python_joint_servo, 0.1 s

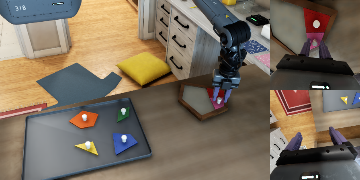R joints 137 -9 145 59 84 60 -120, 589 -253 440, 0 0 -100, 0 100 0, 94. L joints 89 64 -115 62 -67 12 59, 472 608 44, 0 0 -100, 51 86 0, 32. Torso joints 705. Base. Camera 1081 21 717, -73 26 -64, 33 94 1
right.servo_j([2.384, -0.159, 2.525, 1.031, 1.460, 1.054, -2.088])
right.gripper.move(0.094)
left.servo_j([1.560, 1.121, -2.012, 1.077, -1.166, 0.204, 1.035])
left.gripper.move(0.032)
torso.move(0.705)
base.move(0.000, 0.000, 0.000)

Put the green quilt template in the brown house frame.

left.servo_j([1.605, 1.147, -1.997, 1.124, -1.218, 0.180, 1.041])
